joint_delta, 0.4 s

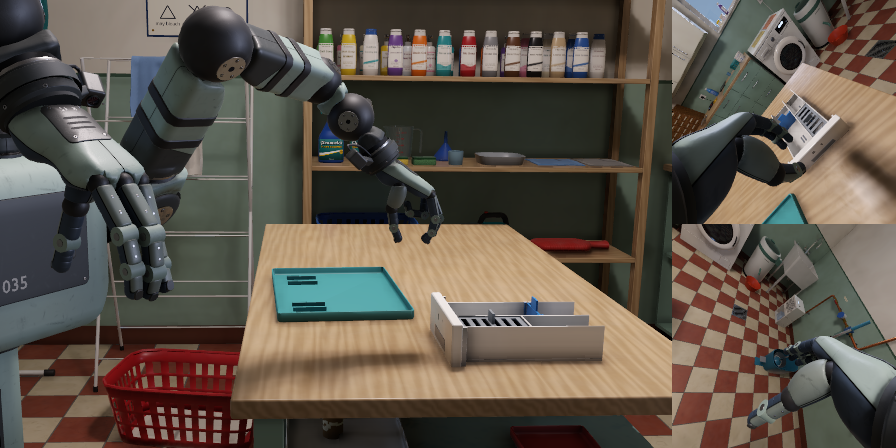R joints 156 37 53 99 67 -20 -31, 510 -224 282, 0 0 -100, 100 0 0, 81, tips 13 -10 103, 18 89 104, 3 90 105, -11 90 102. L joints 137 -15 -81 120 -58 -5 13, 403 456 182, -1 0 -100, -81 -59 1, 30, tips 12 -18 104, 20 -60 105, 5 -61 106, -8 -34 56. Torso joints 632. Base. Camera 936 -590 419, -53 83 -19, 84 54 1

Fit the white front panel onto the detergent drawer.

done
